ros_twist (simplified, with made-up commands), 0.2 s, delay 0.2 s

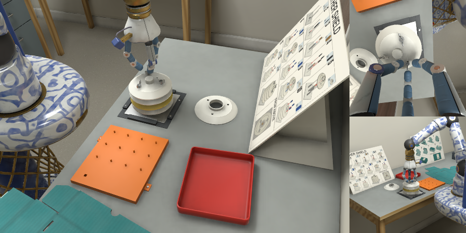R 384 177 117, 1 0 -100, -72 70 -1, 22, tips 0 -19 146, 17 9 147, -16 10 147. Base. Camera 729 -473 614, -28 67 -69, 94 34 -6

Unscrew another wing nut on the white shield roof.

twist: {linear: {x: 0.001, y: 0.002, z: -0.003}, angular: {x: 0.03, y: -0.01, z: -2.22}}
gripper: {position: 0.021}
thumb: {thumb_x: 0.000, thumb_y: 0.000, thumb_z: 0.000}
index: {index_x: 0.000, index_y: 0.000, index_z: 0.000}
middle: {middle_x: 0.000, middle_y: 0.000, middle_z: 0.000}
cmd_vel: {linear: {x: 0.000, y: 0.000}, angular: {z: 0.00}}
